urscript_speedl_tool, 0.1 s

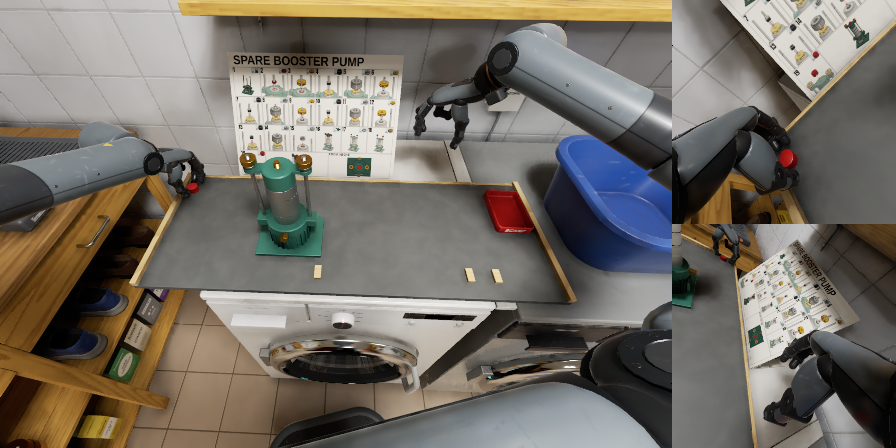R 228 383 559, 1 100 0, -74 1 68, 67, tips 16 5 124, 27 88 125, 6 89 125, -13 41 67. L -371 517 538, 1 100 0, -23 0 -97, 38, tips 17 -19 123, 26 -74 125, 6 -74 124, -13 -40 67. Base. Head -12 52. Camera 548, 0 78 62, 100 0 0

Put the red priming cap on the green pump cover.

speedl(in_tool([0.000, 0.000, 0.000, 0.00, 0.00, 0.00]), a=5) # right
rq_move(74) # right
set_thumb([0.000, 0.000, 0.000]) # right
set_index([0.000, 0.000, 0.000]) # right
set_middle([0.000, 0.000, 0.000]) # right
set_ring([0.000, 0.000, 0.000]) # right
speedl(in_tool([0.000, 0.000, 0.000, 0.00, 0.00, 0.00]), a=5) # left
rq_move(167) # left
set_thumb([-0.008, -0.039, 0.010]) # left
set_index([-0.011, 0.045, 0.005]) # left
set_middle([0.000, 0.040, 0.011]) # left
set_ring([0.000, 0.000, 0.000]) # left
set_base([0.000, 0.000, 0.00])
set_head([0.00, 0.00])
